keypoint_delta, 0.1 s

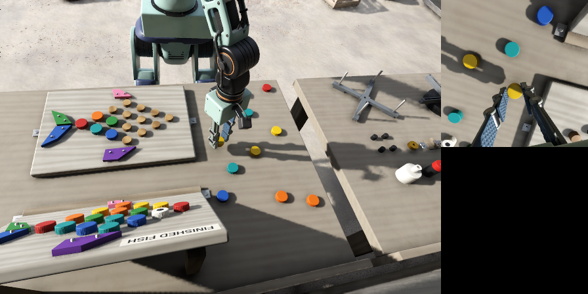R 73 591 420, 0 100 1, -75 1 -66, 30. Base. Camera 639, 11 83 55, 99 -13 0

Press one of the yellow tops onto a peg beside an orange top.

R470477508477500481523500521 B500500500
